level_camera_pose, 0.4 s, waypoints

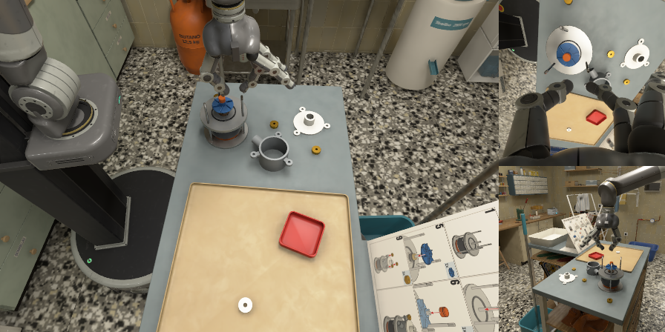R -42 495 532, 1 100 0, 99 -1 17, 22, tips 0 -28 175, 30 120 162, 0 18 176, -30 123 158. Camera 1563, -2 85 53, 100 2 0
R490624383501600500599499517022t500500500i500500500m500500500r500500500

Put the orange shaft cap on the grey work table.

R480626391500600500597500525029t500500501i500505496m500507502r500503499
